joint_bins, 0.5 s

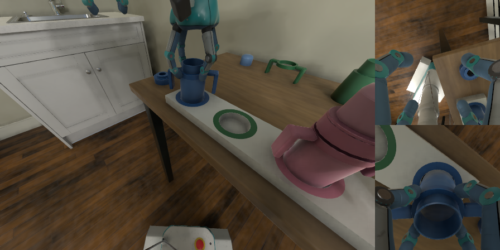R joints 79 19 -64 85 77 -97 45, 442 0 891, 0 0 -100, 84 55 0, 56, tips 0 -34 123, 35 0 123, 0 36 123, -35 0 123. L joints 92 42 -74 60 -84 93 19, 594 222 987, 0 0 -100, 95 -31 0, 77, tips 0 45 123, 45 0 123, 0 -46 123, -46 0 123. Torso joints 407. Base. Camera 158 3 1001, 71 2 -71, 3 -100 0

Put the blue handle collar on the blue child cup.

111 118 153 127 105 106 121 122 128 114 131 146 128 133 128 147 133 109 128 133 128 128 128 128 128 128 128 158 128 128 128 128 128 128 128 128 128 128 128 128 128 128 128 128
